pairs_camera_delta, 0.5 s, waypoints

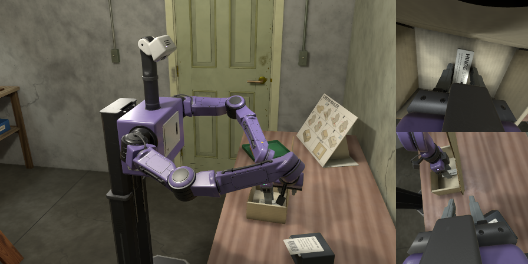R 316 204 1333, 17 47 87, 96 10 -25, 35. L 307 296 1616, 16 93 34, -29 37 -88, 44. Base. Camera 1736, -3 -93 -38

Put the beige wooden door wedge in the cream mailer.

R: position x=+0 y=+0 z=+0 | L: position x=-2 y=-69 z=-28 | base forward=+0 left=+0 turn_left=+0.0
